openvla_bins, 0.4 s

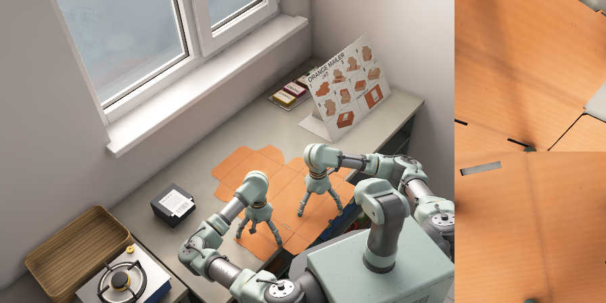R 327 181 1586, 13 71 70, 10 69 -72, 142, tips 0 -83 146, 71 42 146, -72 42 146. L 119 271 1533, 13 70 70, -96 27 -9, 142, tips 0 83 146, 71 -42 146, -72 -41 146. Base. Camera 1291, -13 -70 -70

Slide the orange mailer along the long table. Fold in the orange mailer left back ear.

128 128 128 128 128 128 242 128 128 128 128 129 128 130 128 128 128 127 128 128 128 128 242 128 128 128 128 129 128 129 129 128 128 128 128
